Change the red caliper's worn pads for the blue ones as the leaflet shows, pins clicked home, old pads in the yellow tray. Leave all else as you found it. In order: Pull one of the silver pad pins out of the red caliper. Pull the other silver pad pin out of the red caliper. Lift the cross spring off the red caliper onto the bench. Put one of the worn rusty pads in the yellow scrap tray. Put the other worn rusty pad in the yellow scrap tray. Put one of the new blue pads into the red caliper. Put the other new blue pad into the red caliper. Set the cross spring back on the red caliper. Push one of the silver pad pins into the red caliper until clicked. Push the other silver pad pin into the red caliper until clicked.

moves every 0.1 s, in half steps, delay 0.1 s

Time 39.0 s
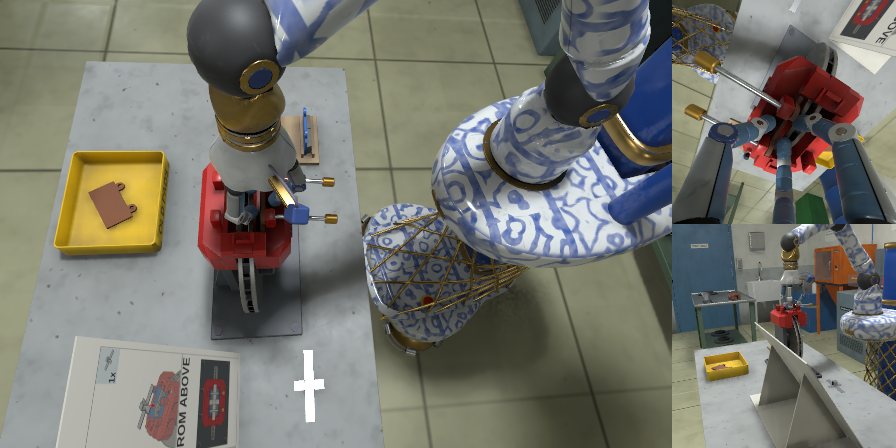C565 R486622310501600500400501494023t500481647i517510646m483510646e555533347

R500500500
Rt500503500i498499500m502499500
Rt500505500i497498500m504498500
R500502500t500505500i496498500
Rt500505500i496497500m504498500
Rt500505500i496497500m504498500
Rt500505500i496497500m504497500
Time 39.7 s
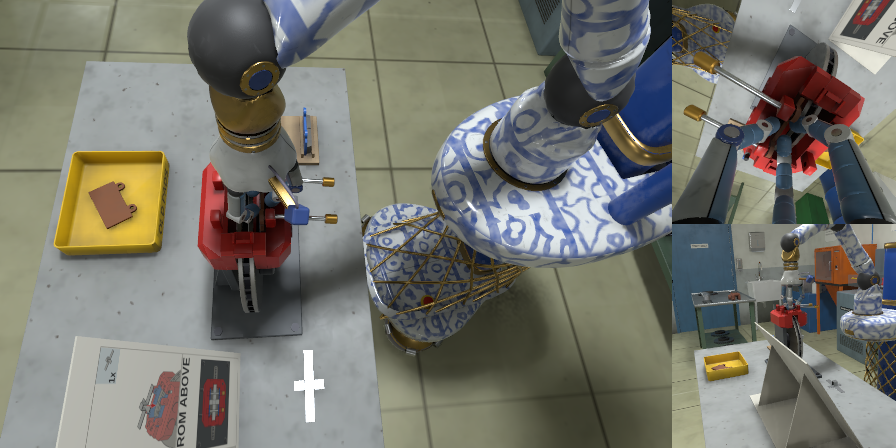C565 R486622310501600500400501494013t500487647i513508646m487508646e555533347

Ri496498500m504497500
Rt500500499i501500500m504497500
Ri501500499m505497499
Rt500500499m506496499
hold
hold
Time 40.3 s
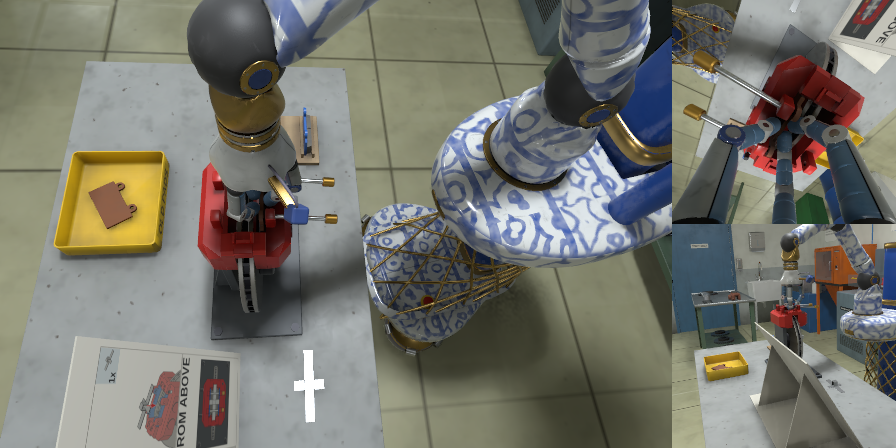C565 R486622310501600500400501494008t500487647i512507646m492505647e555533347

Rt500512494i487492492m513492490
Rt500522487i475485482m525485478
R500498500t500529480i469482473m531480468
R500488500m528481471
R500474500i472484475m529481471
